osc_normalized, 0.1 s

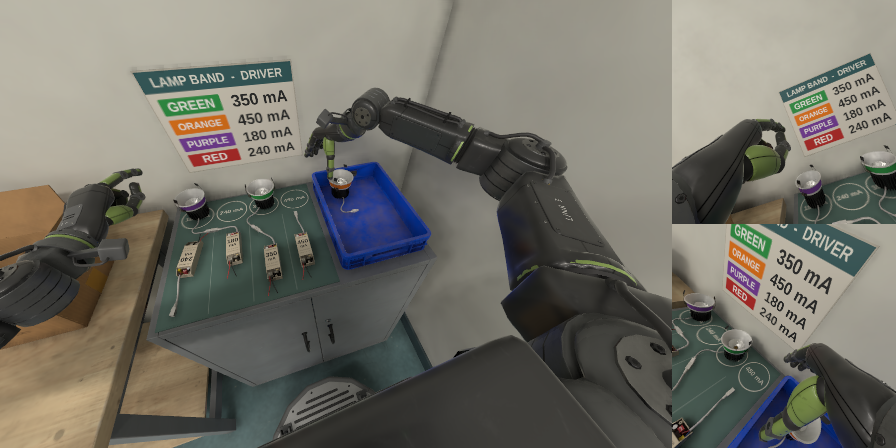R 636 -166 1082, 4 25 -97, 95 28 11, 96, tips 15 -10 124, 21 103 125, 4 103 126, -12 104 122, -28 103 103. L 549 234 1128, 70 -29 -66, -70 -9 -71, 0, tips 33 -78 95, 29 -110 122, 5 -40 64, -10 -38 59, -22 -37 54. Base. Head -20 48. Camera 98 -25 1445, 63 -22 -75, -34 -94 0

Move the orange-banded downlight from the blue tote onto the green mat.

[0.009, -0.033, -0.001, -0.056, -0.028, 0.090, -1.00, 0.000, 0.000, 0.000, 0.000, 0.000, 0.000, 0.000, 0.000, 0.000, 0.000, 0.000, 0.000, 0.000, 0.000, 0.000, 0.002, 0.002, -0.002, 0.000, 0.000, 0.000, 1.00, 0.000, 0.000, 0.000, 0.000, 0.000, 0.000, 0.000, 0.000, 0.000, 0.000, 0.000, 0.000, 0.000, 0.000, 0.000, 0.000, 0.000, 0.000, 0.000, 0.000]
